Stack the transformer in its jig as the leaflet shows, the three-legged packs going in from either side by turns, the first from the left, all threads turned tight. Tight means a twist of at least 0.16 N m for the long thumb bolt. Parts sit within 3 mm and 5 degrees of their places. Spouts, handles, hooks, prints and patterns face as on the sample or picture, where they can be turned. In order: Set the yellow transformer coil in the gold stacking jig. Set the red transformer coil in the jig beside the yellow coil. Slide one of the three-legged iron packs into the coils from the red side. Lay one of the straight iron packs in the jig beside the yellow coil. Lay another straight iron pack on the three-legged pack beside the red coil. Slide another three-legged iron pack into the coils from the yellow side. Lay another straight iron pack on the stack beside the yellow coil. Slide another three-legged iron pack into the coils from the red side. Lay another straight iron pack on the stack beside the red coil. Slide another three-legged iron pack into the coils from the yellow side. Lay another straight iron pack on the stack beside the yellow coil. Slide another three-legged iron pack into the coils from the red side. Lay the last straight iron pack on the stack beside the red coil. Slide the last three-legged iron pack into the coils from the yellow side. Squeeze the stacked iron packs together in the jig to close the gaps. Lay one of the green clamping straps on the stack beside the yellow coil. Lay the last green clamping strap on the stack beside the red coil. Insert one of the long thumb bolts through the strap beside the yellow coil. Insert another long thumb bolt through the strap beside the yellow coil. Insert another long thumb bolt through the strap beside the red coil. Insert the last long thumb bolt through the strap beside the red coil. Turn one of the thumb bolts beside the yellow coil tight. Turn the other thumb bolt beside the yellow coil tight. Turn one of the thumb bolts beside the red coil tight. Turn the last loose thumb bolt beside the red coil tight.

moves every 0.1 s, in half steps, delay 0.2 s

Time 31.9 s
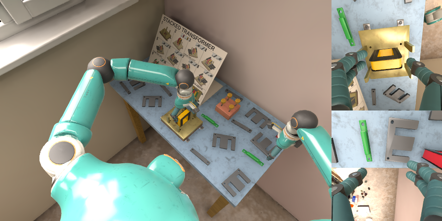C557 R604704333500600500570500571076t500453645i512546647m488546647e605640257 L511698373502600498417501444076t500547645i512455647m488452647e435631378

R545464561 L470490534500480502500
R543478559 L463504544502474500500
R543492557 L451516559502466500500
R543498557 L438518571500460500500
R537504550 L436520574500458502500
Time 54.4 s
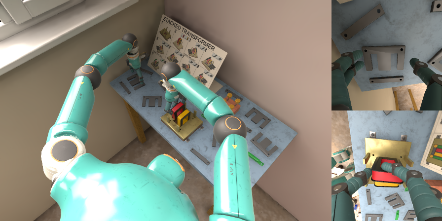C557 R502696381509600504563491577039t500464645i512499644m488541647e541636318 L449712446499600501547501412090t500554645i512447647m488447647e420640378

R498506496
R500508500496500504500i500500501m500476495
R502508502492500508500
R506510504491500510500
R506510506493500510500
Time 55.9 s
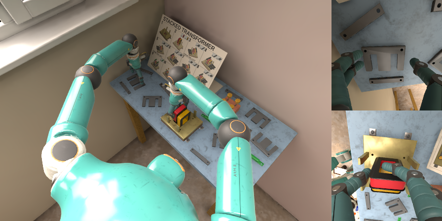C557 R504701381500600500563500578044t500461645i512500644m488543646e543640317 L449712446499600501547501412090t500554645i512447647m488447647e420640378

Rt500486500i500532502m500512500
Rt500491500i500537502m500507500
Rt500499500i500528501m500500501
Rt500504500m500496500
Rt500505501i500508500m500494500
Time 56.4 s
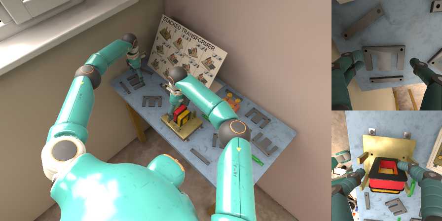C557 R504701381500600501563499578079t500449645i512537647m488554646e543640317 L449712446499600501547501412090t500554645i512447647m488447647e420640378

Rm500493500
Rm500494500
R502502502
hold
hold
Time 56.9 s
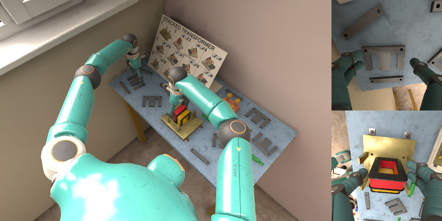C557 R504701381500600501563499578074t500454646i512545647m488546647e543640317 L449712446499600501547501412090t500554645i512447647m488447647e420640378

Rm500499500
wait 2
R500492498504500504500
R502484494508500508500
R506480494509500511500
R504482494509500511500e541508488
R502488496
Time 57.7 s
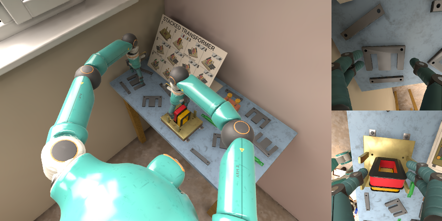C557 R504699380497600504563499578074t500454646i512545647m488545647e549640315 L449712446500600501547501412090t500554645i512447647m488447647e420640378

R500496500502500502500
hold
R500502500t500504500i500496500m500496500
Ri500495500m500495500
Rt500504500m500495500
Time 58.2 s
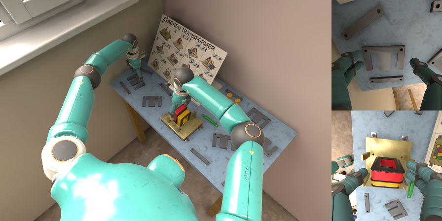C557 R505697380493599508563498578074t500454646i512545647m488545647e553641314 L449712446500600501547501412090t500554645i512447647m488447647e420640378

Rt500504500i500495500m500495500
Rt500505500i500495500m500495500
Ri500495500m500501500
Rt500499500i500495500m500501500
Ri500495500
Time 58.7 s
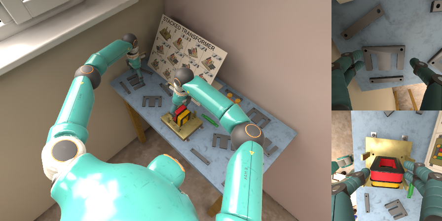C557 R505697380493599508563498578062t500460646i512538647m488540647e553641314 L449712446499600501547501412090t500554645i512447647m488447647e420640378

Ri500495500
Ri500495500
Ri500495500
Ri500495500
Ri500495500
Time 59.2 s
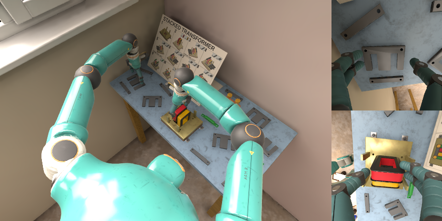C557 R505697380493599508563498578061t500459646i512531647m488541647e553641314 L449712446499600501547501412090t500554645i512447647m488447647e420640378

Ri500495500
Ri500495500
Ri500495500
Ri500495500
Ri500495500
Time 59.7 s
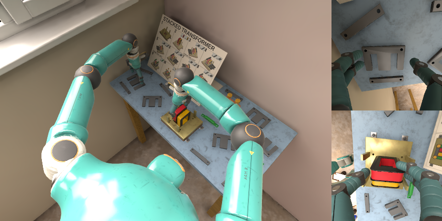C557 R505697380493599508563498578057t500459646i512524647m488541647e553641314 L449712446499600501547501412090t500554645i512447647m488447647e420640378

Ri500495500
Ri500495500
Ri500495500
Ri500495500
Ri500494500
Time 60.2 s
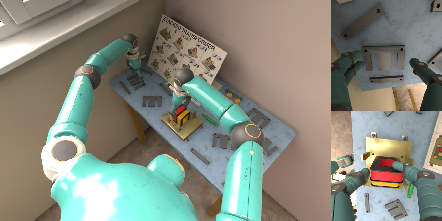C557 R505697380493599508563498578054t500459646i512518647m488541647e553641314 L449712446499600501547501412090t500554645i512447647m488447647e420640378

Ri500494500
Ri500494500
Ri500494500
Ri500494500
Rt500505499i500497498m500496499
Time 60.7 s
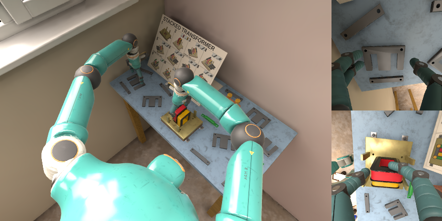C557 R505697380493599508563498578050t500459646i512509647m488541647e553641314 L449712446499600501547501412090t500554645i512447647m488447647e420640378

Rt500513498i500493496m500490499
Rt500505500i500498500m500495500
Rt500505499i500496499m500495500
Rt500512498i500492497m500488499
Rt500520496i500488494m500482498
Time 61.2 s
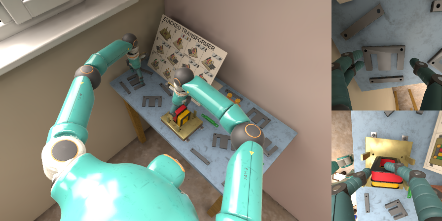C557 R505697380493599508563498578044t500461645i512503645m488541646e553641314 L449712446499600501547501412090t500554645i512447647m488447647e420640378

Ri500490495m500482497
Rt500520496i500493498m500479497
Ri500496499m500477496
Ri500497499
R500500500500500498500
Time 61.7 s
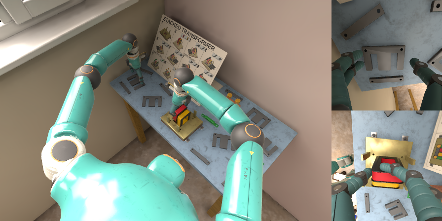C557 R505697380493599508563498578037t500464645i512496643m488541647e553641314 L449712446499600501547501412090t500554645i512447647m488447647e420640378

R494496500498500492500
R488490501495500482500
R484488503493500476500
R482492501493502474500
R490496499497502482500
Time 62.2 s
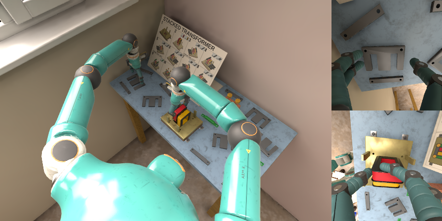C557 R503696380502600506563495578037t500464645i512495643m488541647e545637317 L449712446499600501547501412090t500554645i512447647m488447647e420640378

Ri500498499
hold
hold
hold
R500498498
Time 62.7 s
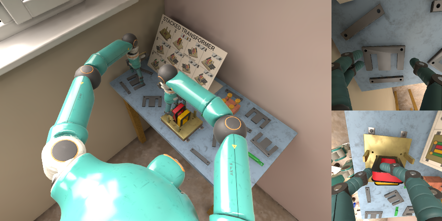C557 R502695380512599503563490577037t500464645i512496643m488541647e540636318 L449712446499600501547501412090t500554645i512447647m488447647e420640378

R502498496
Ri500499500
R502502498
R502506500
R500508500
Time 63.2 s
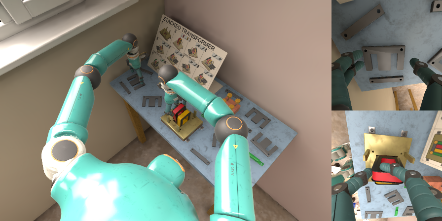C557 R502695380512599503563490577037t500464645i512496643m488541647e541636318 L449712446499600501547501412090t500554645i512447647m488447647e420640378

R500506500
hold
hold
hold
R498500498500498498500
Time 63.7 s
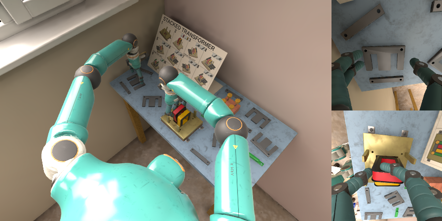C557 R502697380512599503563490577037t500464645i512496644m488541647e540637318 L449712446499600501547501412090t500554645i512447647m488447647e420640378

R496500496
R496500498496498502500
R500502500494498504500
R504502502496500506500
R504502504496500506500
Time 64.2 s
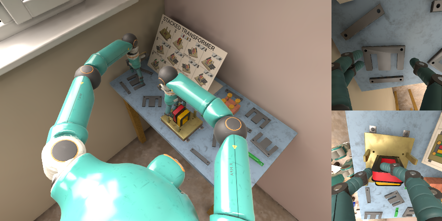C557 R502697379511599501561492578037t500465645i512496644m488541647e540637318 L449712446499600501547501412090t500554645i512447647m488447647e420640378

R504504504496500506500
R502506502496500504500
R504508502496500504500
R502508502
R502510502i500499500
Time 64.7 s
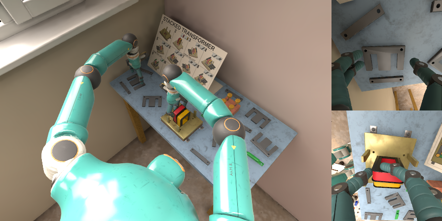C557 R503699380507600497562498578037t500465645i512496644m488542647e539638318 L449712446499600501547501412090t500554645i512447647m488447647e420640378

R502510502t500514497m500482497
R500506500500500500500t500505499i500499500m500494499
Rt500499500i500501500m500501500
R500500500t500498500i500502500m500502500
Rt500497500i500504500m500503500
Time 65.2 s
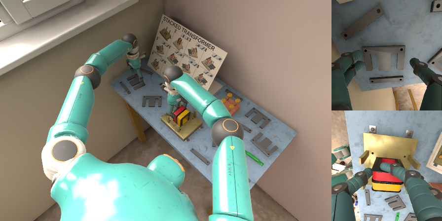C557 R503701380506600497562498579038t500464645i512496644m488543646e538639318 L449712446499600501547501412090t500554645i512447647m488447647e420640378

Rt500496500i500505500m500504500
Rt500488500i500520501m500512500
Rt500488500i500532502m500512500
Rt500493500i500538503m500507500
Rt500499500i500532502m500500499
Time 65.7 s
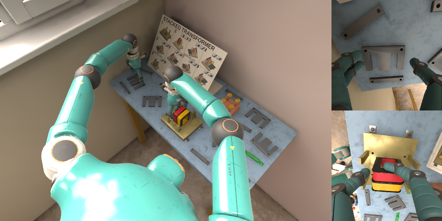C557 R503701380506600497562499579062t500454645i512512645m488553647e538639318 L449712446499600501547501412090t500554645i512447647m488447647e420640378

Rt500503500m500496500
Ri500510500m500494500
Rm500493500
Rm500493500
hold
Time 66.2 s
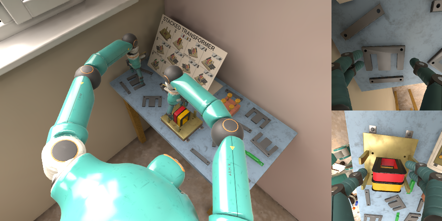C557 R503701380506600497562498579076t500454645i512544647m488550647e538639318 L449712446499600501547501412090t500554645i512447647m488447647e420640378

hold
hold
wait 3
L493516510502500500500
L489534517504500500500
L493536512
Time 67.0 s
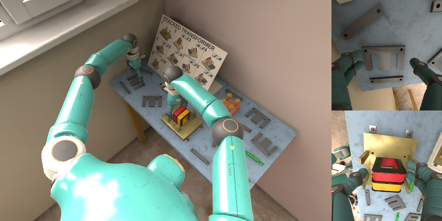C557 R503701380506600497562498579074t500454645i512544647m488545647e538639318 L448713447499600501547501412090t500554645i512447647m488447647e421641378

L500526504
L500514500
hold
L500502500
Lt500491500i500505500m500505500
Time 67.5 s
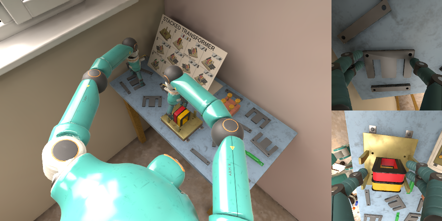C557 R503701380506600497562498579074t500454645i512544647m488545647e538639318 L447719448500600502547502412090t500554645i512447647m488447647e425645378

hold
Lm500505500
Lt500497500i500501500m500505500
Lt500499500m500501500
hold
Lt500497500
hold
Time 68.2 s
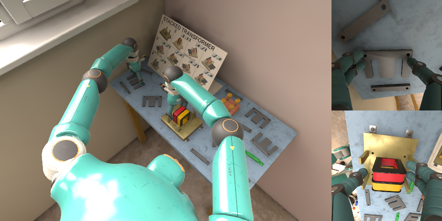C557 R503701380506600497562498579074t500454645i512544647m488545647e538639318 L447719448499600502547502412081t500548645i512449647m488451646e425645378

hold
hold
Lt500497500
hold
Lt500501501
Lt500488500i500511500m500511500
Lt500474497i500522499m500522499
Lt500464493i500529497m500529497
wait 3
R500478500 L500500500
R502458498500502500500t500496500i500505500m500504500 L500496500
R511458485500516500500t500492500i500509500m500508500 L500486500
R518470469500530502500t500492500 L502474498500498500500
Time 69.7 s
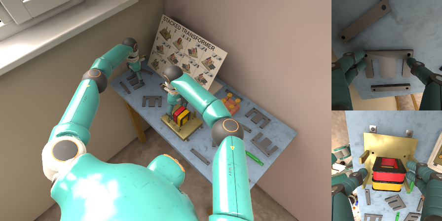C557 R503698380506600497562498578074t500454645i512544647m488545647e539637318 L447719448499600502547502412079t500548646i512451647m488452647e424645378

R522482461500536502500 L513466487500486500500
R522494461500536500500 L526464469500472500500
R520502461500536500500 L541470450500454500500
R520504459500538502500 L552478437500440500500
R524508457500540502500 L554488435500438500500
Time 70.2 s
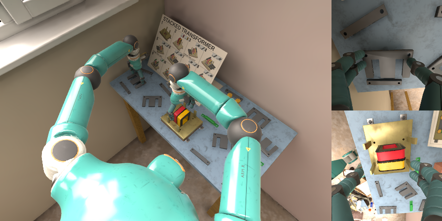C557 R508692372505600497582498558090t500446645i512553647m488553647e553636315 L451712444499600503560503420079t500548646i512451647m488452647e415638378

R524510457500540500500e547520477 L547490441498444500500
R522514461500538500500 L539492454498456500500
R520516463500538500500 L530494464498464500500
R525524453502546500500 L532494460500462498500e500486500
R533534440502556500500 L541494448500452498500e504484500
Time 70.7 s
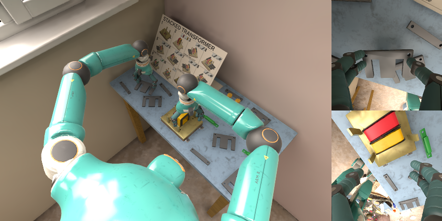C557 R514695362503600497596499528090t500446645i512553647m488553647e564640310 L463709429498600502589502455079t500548646i512451647m488452647e412634378

R538540432502564500500 L552494437498442500500e510488501
R538544430502566500500 L558496429498436500500
R536544434500564500500 L558498429498432500500
R533538440500558500500 L558496429500430500500
R527530453500546500500 L556500431500434500500
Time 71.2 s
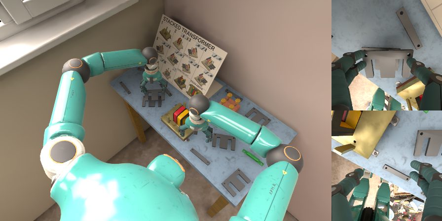C557 R524705344501600499595499470090t500446645i512553647m488553647e581649295 L477708413499600500600501507079t500548646i512451647m488452647e414631378

R518522467500534498500 L552502437500440500500
R509512482500518498500 L541504450498452500500
L526506465498466498500
L513504483500482498500
hold
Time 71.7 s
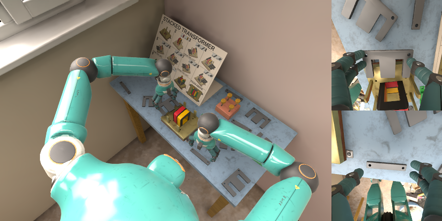C557 R529711335501600499581499441090t500446645i512553647m488553647e586653288 L489709397499600500584501555079t500548646i512451647m488452647e420631378

hold
L500498500498500500500
hold
L500500500
hold
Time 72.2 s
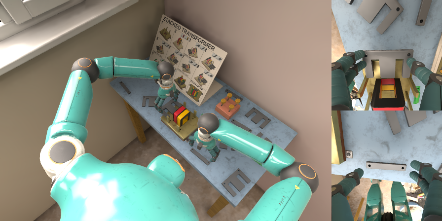C557 R529711335501600499581498441090t500446645i512553647m488553647e586653288 L491709395500600500579501561079t500548646i512451647m488452647e421632378

hold
L504506494500500502500
L507514488
L513510483500500502500
L517502481
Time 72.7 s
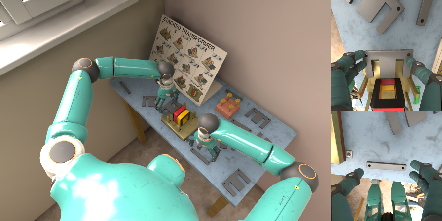C557 R529711335501600499581498441090t500446645i512553647m488553647e586653288 L492711394499600499579502561079t500548646i512451647m488452647e423633379

L517498479
L517500479
L515500483
L511502487
L506500492t500473496i500521498m500521498
